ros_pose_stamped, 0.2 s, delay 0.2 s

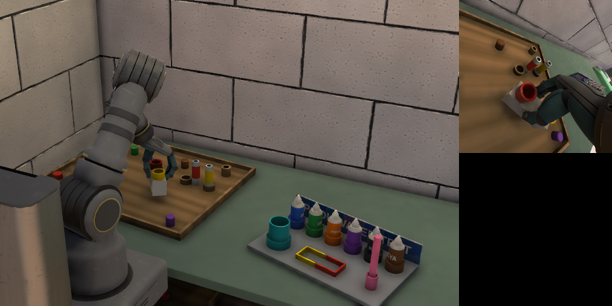R 489 109 936, -8 11 -99, 59 -80 -14, 31, tips 13 18 104, 20 61 105, 6 62 105. Base. Camera -744 -634 1692, 82 36 -44, 41 -91 2
pose: {position: {x: 0.4892, y: 0.1087, z: 0.9357}, orientation: {x: -0.948, y: -0.312, z: 0.022, w: 0.065}}
gripper: {position: 0.0305}
thumb: {thumb_x: 0.0127, thumb_y: 0.0184, thumb_z: 0.1043}
index: {index_x: 0.0199, index_y: 0.0615, index_z: 0.1053}
middle: {middle_x: 0.0058, middle_y: 0.0616, middle_z: 0.1050}
base: {forward: 0.0000, left: 0.0000, turn_left: 0.000}

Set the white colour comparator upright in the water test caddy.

pose: {position: {x: 0.4836, y: 0.0828, z: 0.9540}, orientation: {x: -0.967, y: -0.245, z: 0.017, w: 0.066}}
gripper: {position: 0.0160}
thumb: {thumb_x: 0.0140, thumb_y: 0.0368, thumb_z: 0.0996}
index: {index_x: 0.0188, index_y: 0.0510, index_z: 0.1033}
middle: {middle_x: 0.0054, middle_y: 0.0519, middle_z: 0.1022}
base: {forward: -0.0001, left: 0.0001, turn_left: 0.000}
